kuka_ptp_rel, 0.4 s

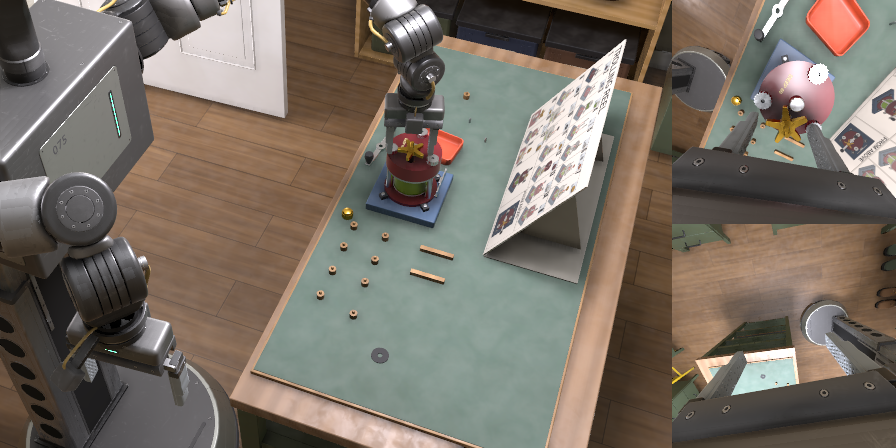R joints 158 38 -140 107 -78 46 -135, 441 -371 458, 0 0 -100, -99 -10 0, 110. L joints 111 46 -127 89 -69 15 -120, 549 429 181, 0 0 -100, 94 33 0, 70. Torso joints 847. Base. Camera 868 -813 1418, -23 61 -76, 93 37 2

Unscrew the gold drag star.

R: PTP_REL {A1 -0.04, A2 -0.01, A3 -0.03, A4 -0.07, A5 0.00, A6 0.00, A7 -0.06}
L: PTP_REL {A1 -0.14, A2 -0.14, A3 0.02, A4 -0.14, A5 0.06, A6 0.00, A7 0.01}
L: GRIP(38.9)
